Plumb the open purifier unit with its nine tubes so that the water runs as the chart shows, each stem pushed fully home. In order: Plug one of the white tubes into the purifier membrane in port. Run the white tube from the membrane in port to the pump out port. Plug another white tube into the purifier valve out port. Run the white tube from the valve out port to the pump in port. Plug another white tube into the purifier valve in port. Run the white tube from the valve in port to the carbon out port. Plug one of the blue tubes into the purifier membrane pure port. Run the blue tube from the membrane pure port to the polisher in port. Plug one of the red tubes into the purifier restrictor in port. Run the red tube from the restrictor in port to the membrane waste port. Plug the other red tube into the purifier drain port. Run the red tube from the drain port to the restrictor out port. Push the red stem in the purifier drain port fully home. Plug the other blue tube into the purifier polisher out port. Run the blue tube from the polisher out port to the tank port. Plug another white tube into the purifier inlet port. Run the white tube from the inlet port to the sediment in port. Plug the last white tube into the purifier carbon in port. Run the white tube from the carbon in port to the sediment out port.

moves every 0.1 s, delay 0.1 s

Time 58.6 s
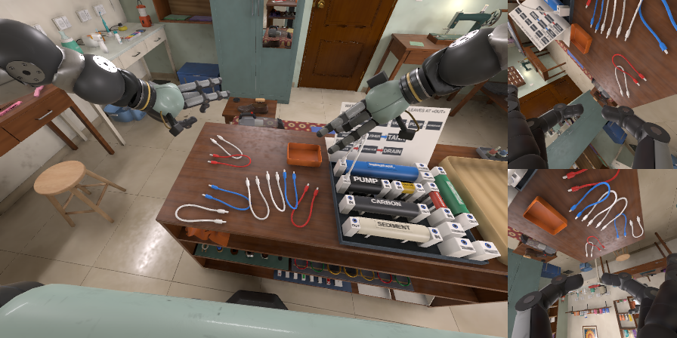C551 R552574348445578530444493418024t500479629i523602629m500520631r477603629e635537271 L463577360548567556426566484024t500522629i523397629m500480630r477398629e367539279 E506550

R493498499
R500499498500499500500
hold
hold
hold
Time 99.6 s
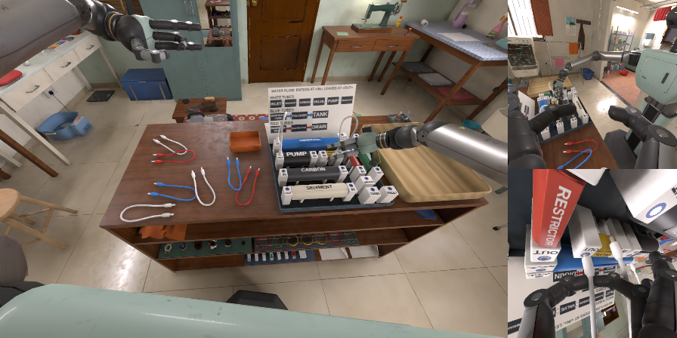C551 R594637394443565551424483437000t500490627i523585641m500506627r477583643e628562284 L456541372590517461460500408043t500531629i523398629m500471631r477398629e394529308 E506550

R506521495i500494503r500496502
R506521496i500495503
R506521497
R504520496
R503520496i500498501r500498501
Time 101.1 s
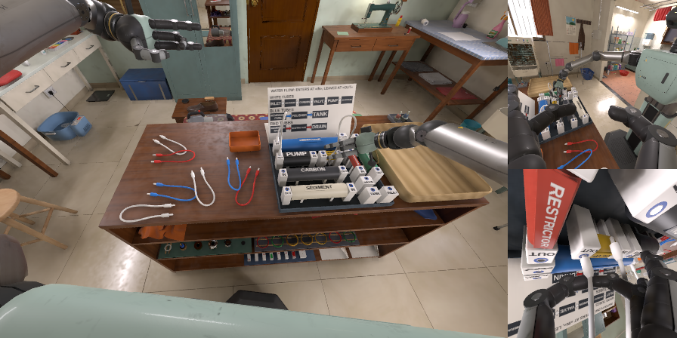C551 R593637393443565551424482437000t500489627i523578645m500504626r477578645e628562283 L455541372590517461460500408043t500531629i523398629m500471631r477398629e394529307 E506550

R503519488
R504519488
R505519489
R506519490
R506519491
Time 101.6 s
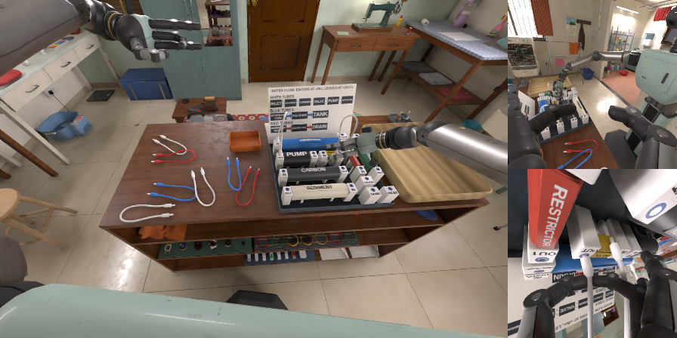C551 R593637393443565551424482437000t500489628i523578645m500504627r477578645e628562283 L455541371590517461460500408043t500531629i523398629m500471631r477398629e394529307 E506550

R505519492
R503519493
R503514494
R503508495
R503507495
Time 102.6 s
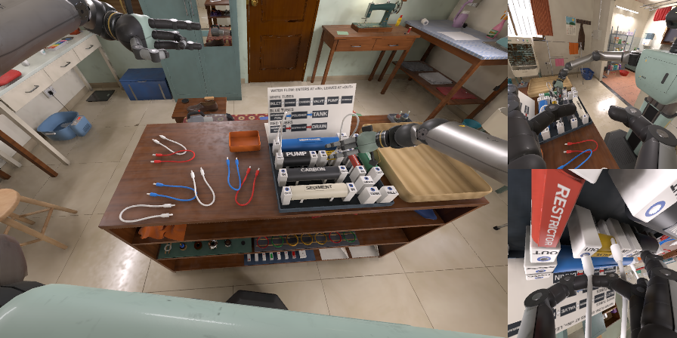C551 R593636392443566549424481438000t500489629i523578645m500503628r477578645e628561283 L455541371590517461460500408043t500531629i523398629m500471631r477398629e393529306 E506550

R502495496m500488494
R501497497
hold
hold
hold
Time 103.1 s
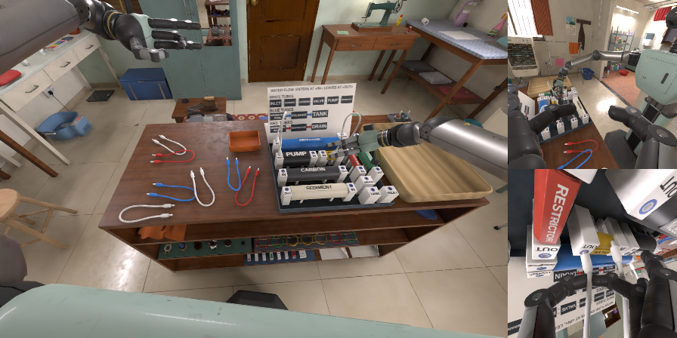C551 R593635392443566549424481438000t500489629i523578645m500503628r477578645e628561282 L455541371590517461460500408043t500531629i523398629m500471631r477398629e393529306 E506550

hold
hold
hold
hold
Rt500505496i500507496m500495497r500507496
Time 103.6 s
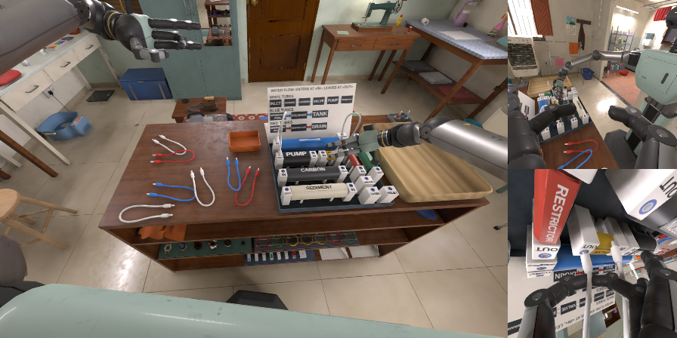C551 R593635392443566549424481438000t500489629i523578645m500503628r477578645e628561282 L455541371590517461460500408043t500531629i523398629m500471631r477398629e393529306 E506550

Rt500496500i500514492m500508501r500517490
Rt500490499i500519489m500516502r500517490
Rt500489500i500517489m500517503r500514491
Rt500490500i500513491m500513502r500511491
Rt500496500m500505501r500508493
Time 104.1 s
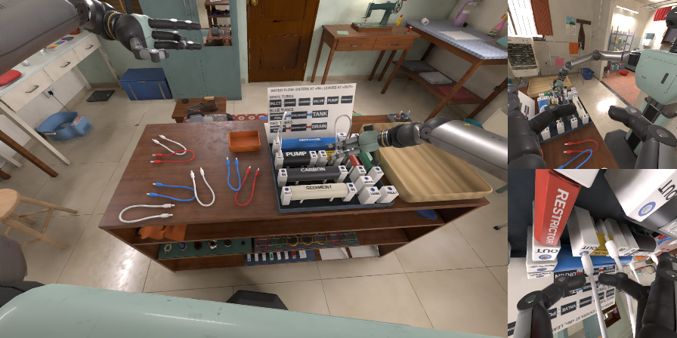C551 R593635392443566549424480438024t500478629i523600632m500520631r477598632e628561282 L455541371590517461460500408043t500531629i523398629m500471631r477398629e393529306 E506550

Rm500501500
hold
hold
R500499499500499498500m500499500
R500499499499494493500
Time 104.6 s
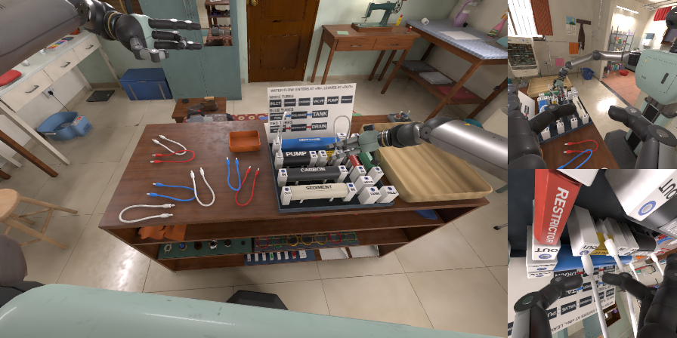C551 R593635392443566549424481438025t500478629i523602629m500521631r477602629e628560282 L455541371590517461460500408043t500531629i523398629m500471631r477398629e393529306 E506550

R500498499498489489500
R499498499498487487500
R499498499498489487500
R500498499499493492500
hold
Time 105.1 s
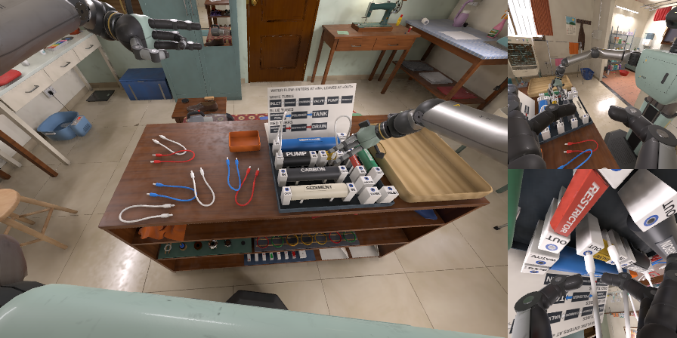C551 R594635392449578536435493424024t500478629i523602629m500520631r477602629e621553290 L455541371590517461460500408043t500531629i523398629m500471631r477398629e393529306 E506550

hold
hold
R500499497t500502500m500498500
R499499496t500505500m500495500
R499499496m500495500
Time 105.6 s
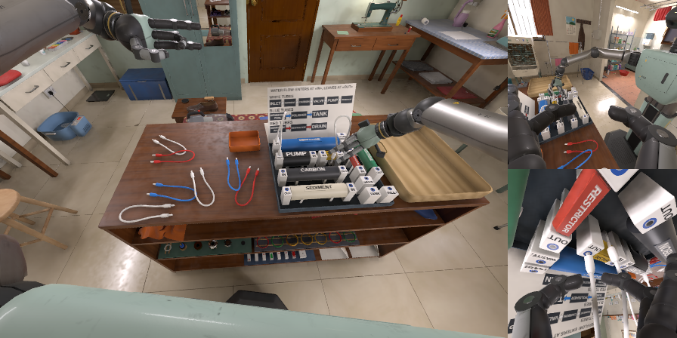C551 R593635391449578536435493424019t500480629i523602629m500517631r477602629e621553290 L455541371590517461460500408043t500531629i523398629m500471631r477398629e393529306 E506550

Rt500504500m500495500
Rt500503500m500495500
Rt500503500m500495500
Rt500503500m500495500
Rt500504500m500495500
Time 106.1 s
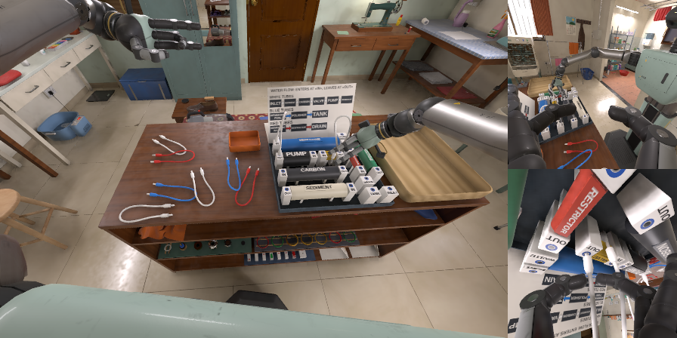C551 R593635391449578536435493424009t500484629i523602629m500511631r477602629e622553290 L455541371590517461460500408043t500531629i523398629m500471631r477398629e393529306 E506550

Rt500504500m500495500
Rt500505500m500495500
Rt500505500m500495500
Rt500500499m500494499
Rt500503498m500495497
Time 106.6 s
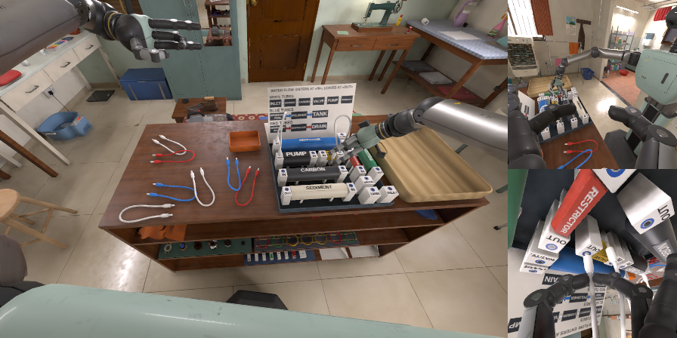C551 R593635391449578536435493424003t500486630i523602629m500507632r477602629e622553290 L455541371590517461460500408043t500531629i523398629m500471631r477398629e393529306 E506550

Rt500505496i500497503m500492495r500499502
Ri500495505r500498502
Ri500494505r500496503
Ri500497502r500494505
Ri500499501r500495504
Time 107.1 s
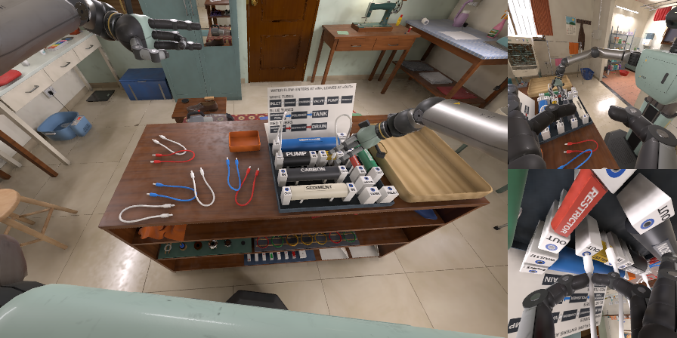C551 R593635391449578536435493424002t500487630i523597634m500506631r477599632e622553290 L455541371590517461460500408043t500531629i523398629m500471631r477398629e393529306 E506550

R500502498i500497502
R500505498r500497503
R500506497i500498501
R500506497t500505498i500499501
Rr500501499
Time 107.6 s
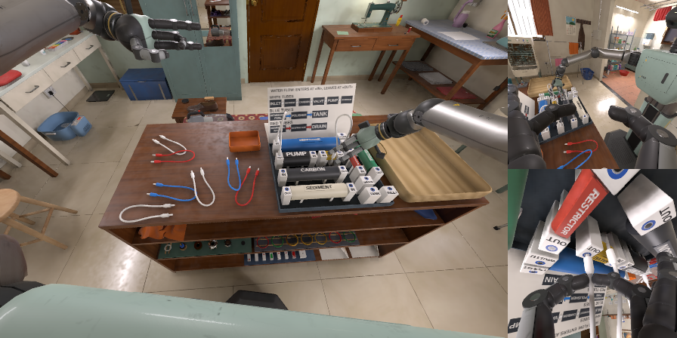C551 R594636391449578537435494424002t500487629i523595635m500507631r477595636e622553290 L455541371590517461460500408043t500531629i523398629m500471631r477398629e393529307 E506550

Rr500502498
hold
R499508498i500500499m500493497
R499513499i500501499r500504497
R499517499i500500499
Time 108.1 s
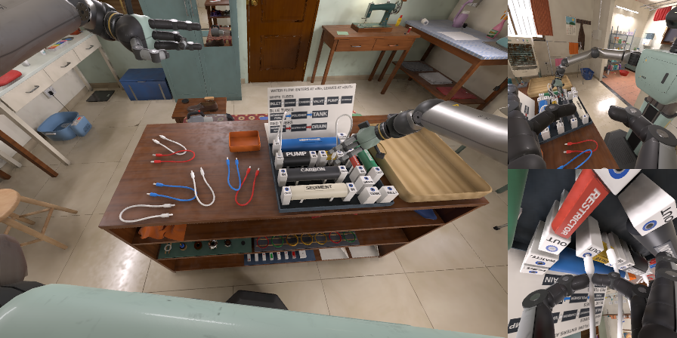C551 R594636392449578537435494424002t500487628i523594636m500507630r477594637e622554291 L455541371590517461460500408043t500531629i523398629m500471631r477398629e393529307 E506550

R500520497
R500521496
R500517496498500500500
hold
R501516496
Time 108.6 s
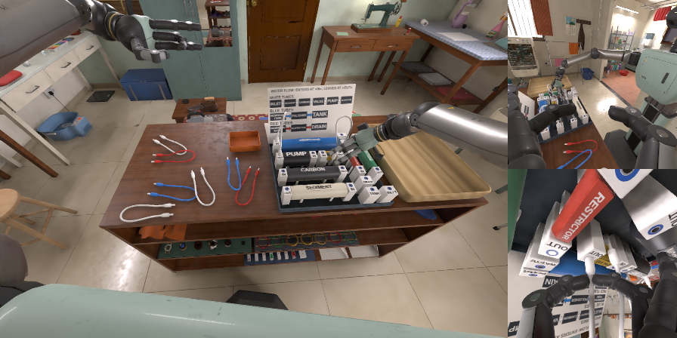C551 R594638393449578537435494424002t500487628i523594636m500507629r477597634e621555292 L455541372590517461460500408043t500531629i523398629m500471631r477398629e394529308 E506550

R501516497
hold
R500516497
R500516498
hold
R499516498
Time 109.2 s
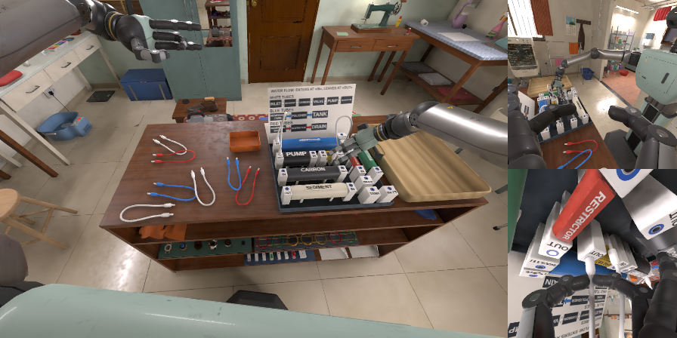C551 R594638393449578537435494424002t500488627i523594636m500508629r477597634e620556293 L455541372590517461460500408043t500531629i523398629m500471631r477398629e394529308 E506550

R499516497
R498516497
R498516496
R497516496
R497516495
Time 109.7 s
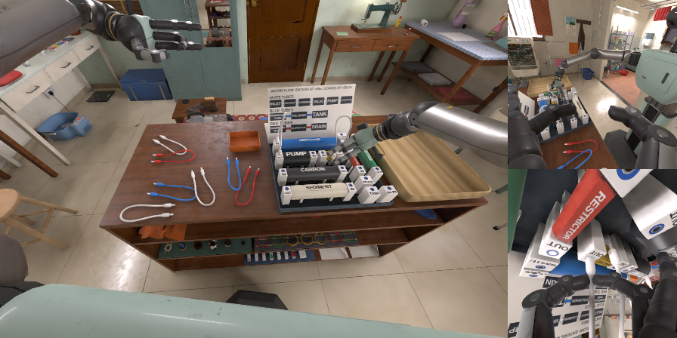C551 R594638393450578537435494424002t500487627i523594636m500507628r477597634e620555293 L455541372590517461460500408043t500531629i523398629m500471631r477398629e394529308 E506550

hold
R497516494
hold
R498516494
hold
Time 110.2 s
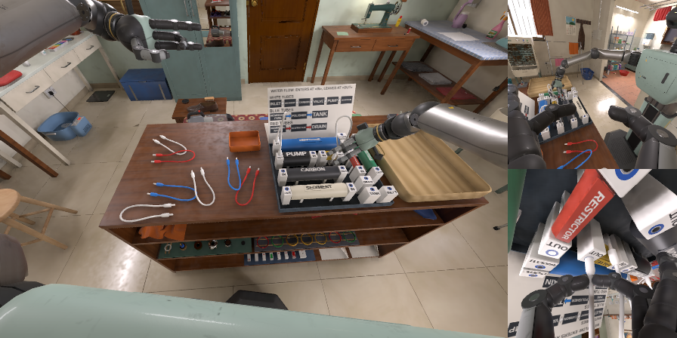C551 R594638392450578538435494424002t500487627i523594636m500507628r477597634e621555292 L455541372590517461460500408043t500531629i523398629m500471631r477398629e394529308 E506550

R498516494
R499516494
hold
R500516495
hold
R499516496
R499512497
R499506498
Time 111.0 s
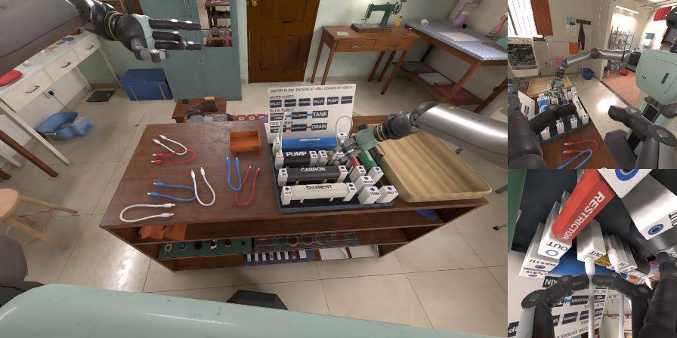C551 R594638392450578537435494424002t500487628i523594636m500507629r477597634e621555292 L455541372590517461460500408043t500531629i523398629m500471631r477398629e394529307 E506550

R499504499
R498504499
Ri500500501
hold
hold
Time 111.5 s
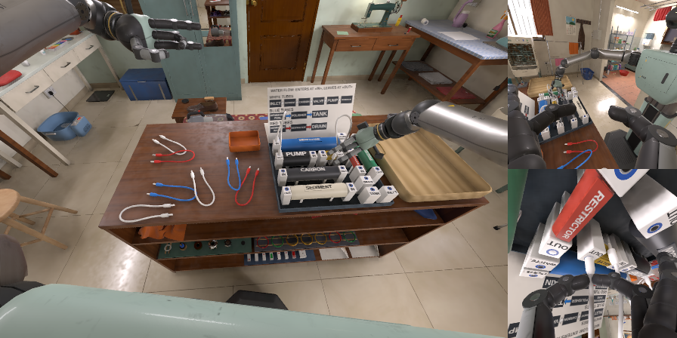C551 R594637392450578537435493424002t500487628i523595636m500507630r477597634e620555292 L455541371590517461460500408043t500531629i523398629m500471631r477398629e393529307 E506550

R498502498
R498497498
R498496499
hold
hold
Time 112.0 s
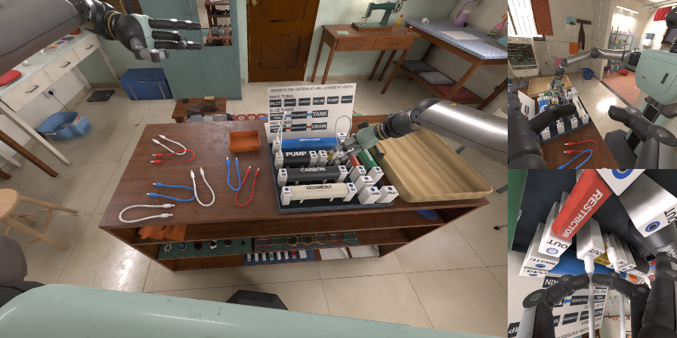C551 R593637391450579536435493424002t500487630i523594636m500507631r477597634e620554291 L455541371590517461460500408043t500531629i523398629m500471631r477398629e393529306 E506550

hold
R499498499
hold
Rt500503498i500501499m500496497r500501499
Rt500498499i500505496m500503499r500503497
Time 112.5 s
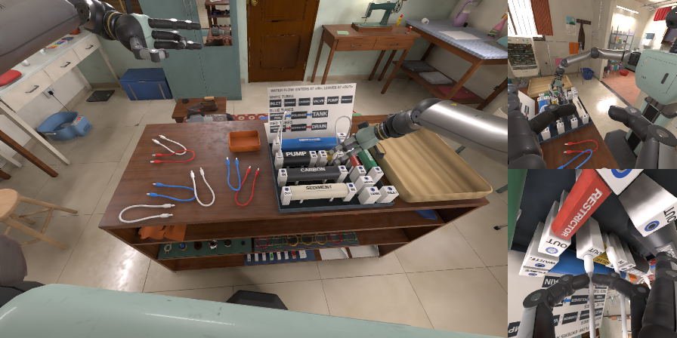C551 R593637391449578536435493424002t500487630i523594636m500507631r477597634e621554291 L455541371590517461460500408043t500531629i523398629m500471631r477398629e393529306 E506550

Rt500493499i500508494m500511499r500504497
Rt500491500i500508493m500513500r500507494
Rt500492500m500511500
Rt500496500m500506500r500503497
Ri500501499
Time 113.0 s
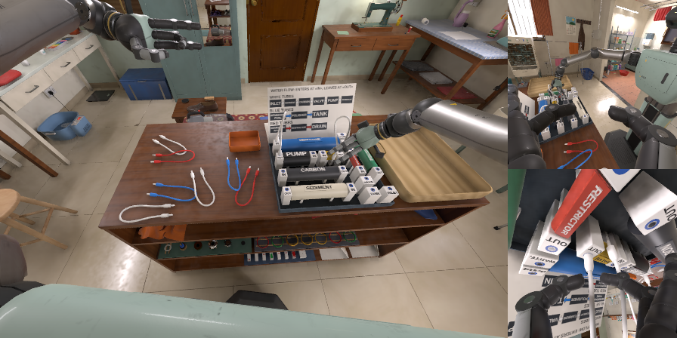C551 R593636392449578536435493424023t500479629i523602629m500520631r477602629e621554291 L455541371590517461460500408043t500531629i523398629m500471631r477398629e393529306 E506550

hold
hold
hold
R504497495
R511494489500501500500
R516490483500504500500
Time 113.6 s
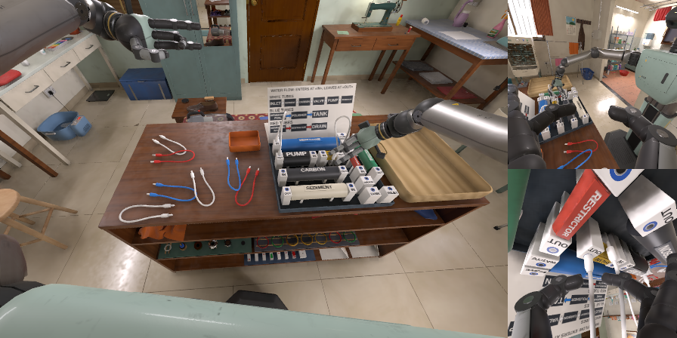C551 R596635390450578536435493425024t500479629i523602629m500520631r477602629e623553288 L455541371590517461460500408043t500531629i523398629m500471631r477398629e393529306 E506550

R516487480500506500500e518489479
R510486480500509500500e519491476
R500487481500512500500
R490491481500515499500
R481493484500516499500
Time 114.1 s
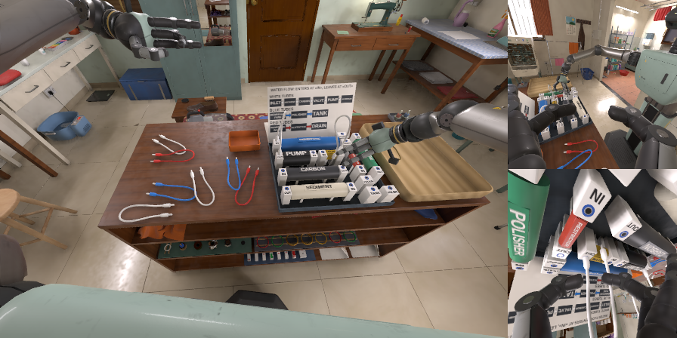C551 R598629380458579546421493439024t500479629i523602629m500520631r477603629e634549274 L455540371590517461460500408043t500531629i523398629m500471631r477398629e393529306 E506550

R478495487500517500500
R479497491500518500500
R482498495500518500500
R485499498500518500500
R487500499500518500500
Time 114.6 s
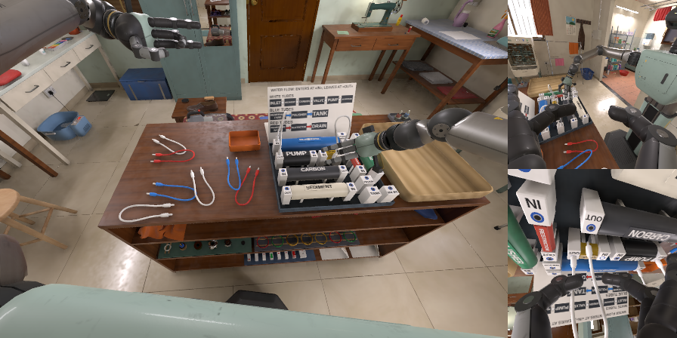C551 R588628377476579557405493469024t500479629i523602629m500520631r477603629e637550270 L455540371590517461460500408043t500531629i523398629m500471631r477398629e393529306 E506550

R488500501500518500500
R488500501500518500500e489496517
R488500501500518500500
R492499501500513500500
R496499500500506500500
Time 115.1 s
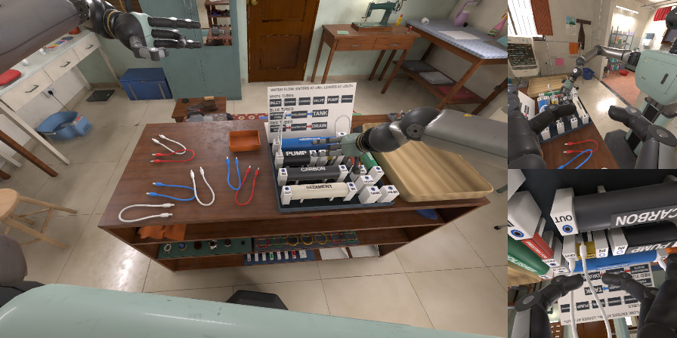C551 R583628378494579561400493500024t500479629i523602629m500520631r477603629e632549277 L455540371590517461460500408043t500531629i523398629m500471631r477398629e393529306 E506550

R500499499
hold
hold
R502508499503499499500
R506520499508499498500
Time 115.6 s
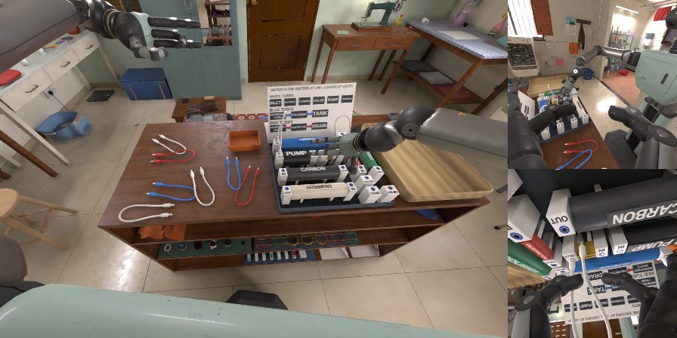C551 R583630378496577564400494501024t500479629i523602629m500520631r477603629e632550277 L455540371590517461460500408043t500531629i523398629m500471631r477398629e393529306 E506550

R508525501510499498500
R507519505508499499500
R504512510505500500500
R502506514
R500501512501500500500
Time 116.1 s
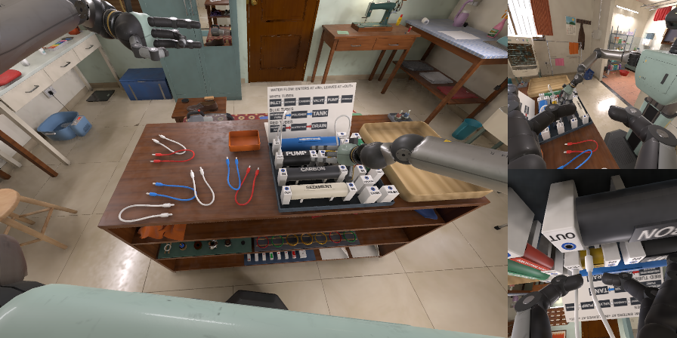C551 R586638384497570571400495500024t500479629i523602629m500520631r477603629e632557277 L455540371590517461460500408043t500531629i523398629m500471631r477398629e393529306 E506550

hold
hold
R500499498
Rt500501500
R500500500t500505500m500496500
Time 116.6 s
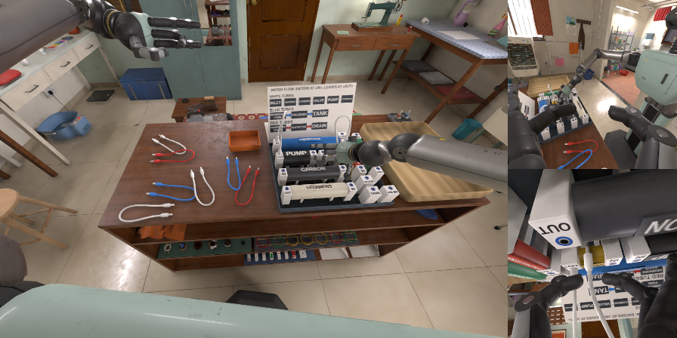C551 R586638384497570571400495500024t500479629i523602629m500520631r477603629e632557277 L455540371590517461460500408043t500531629i523398629m500471631r477398629e393529306 E506550

R501500501t500506500m500495500
R501499501m500495500
Rm500495500
Rt500503500m500495500
R500499499m500495500
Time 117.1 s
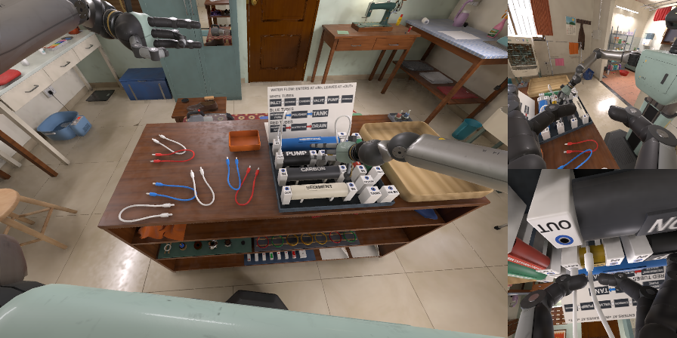C551 R586638385497570571400495500010t500485629i523602629m500513631r477603629e632557278 L455540371590517461460500408043t500531629i523398629m500471631r477398629e393529306 E506550

Rt500503500m500495500
Rt500504500m500495500
Rt500504500m500495500
Rt500504500m500495500
Rt500505499m500494499
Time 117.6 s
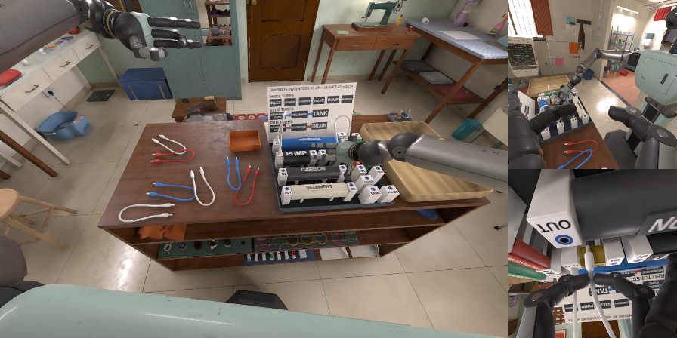C551 R586638385497570571400495500002t500488630i523602629m500508632r477603629e632557278 L455540371590517461460500408043t500531629i523398629m500471631r477398629e393529306 E506550

Rt500505499m500494499
Rt500503497m500495497
Rt500507495i500497503m500489493r500496504
Rt500511492i500494505m500484489r500494505
Ri500494505m500483489r500494505
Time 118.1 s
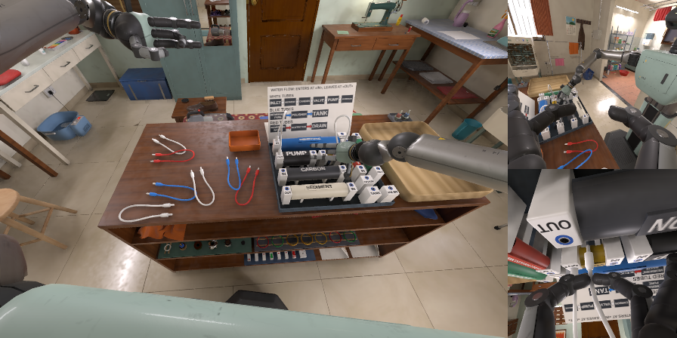C551 R586638385497570571400495500000t500489630i523599632m500506631r477599633e632557278 L455540371590517461460500408043t500531629i523398629m500471631r477398629e393529306 E506550

Ri500494505r500494505
R500494499t500511493i500494505r500494505
R500485499499500500500i500493505r500493505
R501477500498500500500i500493505r500494505
R501473501497501501500i500493504e496484504
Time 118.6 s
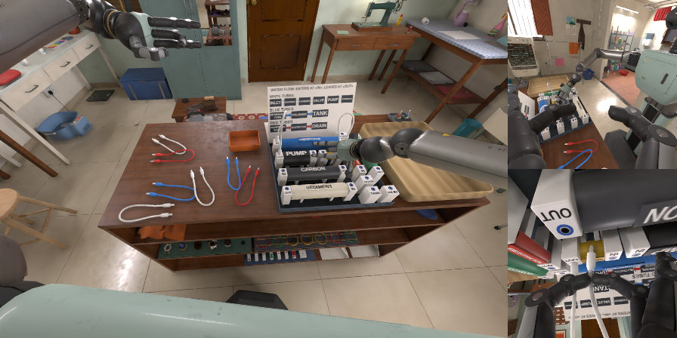C551 R586632385497572570400495500000t500489630i523590639m500506631r477591639e632555277 L455540371590517461460500408043t500531629i523398629m500471631r477398629e393529306 E506550

R498474501496501501500i500493504r500496502
R494475502496501501500i500494504r500498501
R488481501497501500500i500493503
R481486501498500500500
R476491501i500498501
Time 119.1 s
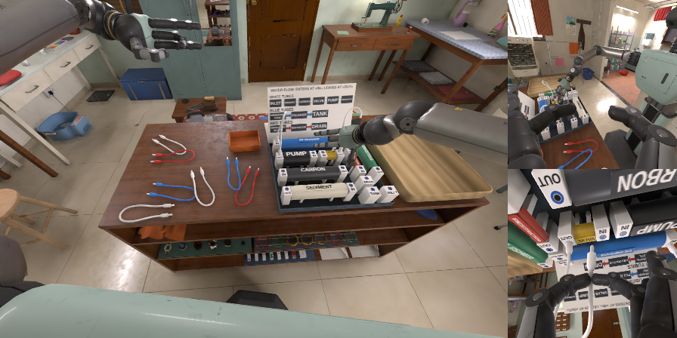C551 R580622386496575566400494501000t500489630i523580644m500506631r477584643e629549281 L455541371590517461460500408043t500531629i523398629m500471631r477398629e393529306 E506550

R472495501499499500500i500497501
R470498501
R469498501500499500500e483499518
R477498500e487498512
R491498499e494498506 Le502503502
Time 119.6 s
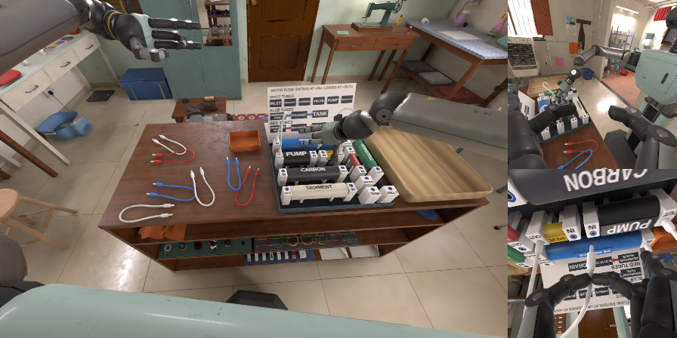C551 R566622387495576565400494500000t500489630i523577645m500506631r477584643e622548289 L455541371590517461460500408043t500531629i523398629m500471631r477398629e393529306 E506550

R498499498500499500500
hold
hold
R501499499
hold
R500502500501497497500
